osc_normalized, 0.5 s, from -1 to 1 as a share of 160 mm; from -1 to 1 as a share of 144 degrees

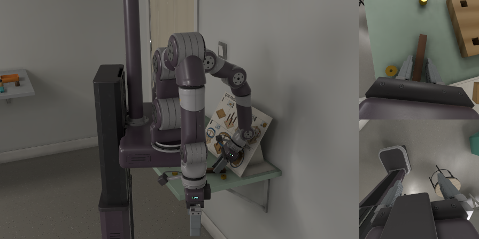R 117 -398 229, 0 0 -100, 0 -100 0, 94. L 276 305 21, -58 0 -82, 1 100 0, 35. Base. Camera 31 -1463 972, 4 93 -37, 100 -5 -1

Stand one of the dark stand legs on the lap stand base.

[0.000, 0.000, 0.000, 0.000, 0.000, 0.000, -1.00, -0.002, 0.000, 0.049, 0.003, -0.002, 0.000, 1.00, 0.000, 0.000, 0.000]
